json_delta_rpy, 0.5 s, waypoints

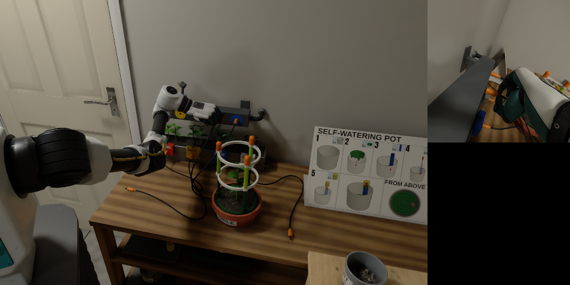R 431 -682 225, -2 -48 -88, -57 -72 40, 0, tips 16 37 106, 19 53 108, 7 45 63, -10 43 56, -22 41 51. Base. Camera -560 -292 823, 79 -30 -54, -36 -93 0

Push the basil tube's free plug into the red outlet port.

{"arm": {"position": {"x": 10.7, "y": -5.3, "z": 1.2}, "rotation": {"roll": 0.0, "pitch": -0.1, "yaw": 0.4}, "thumb": {"thumb_x": 4.2, "thumb_y": 17.7, "thumb_z": -10.5}, "index": {"index_x": 4.3, "index_y": -17.8, "index_z": -12.5}, "ring": {"ring_x": -0.1, "ring_y": 0.1, "ring_z": -0.4}, "little": {"little_x": 0.7, "little_y": 0.2, "little_z": 0.7}}, "base": {"forward": 0.1, "left": 0.0, "turn_left": 0.0}}
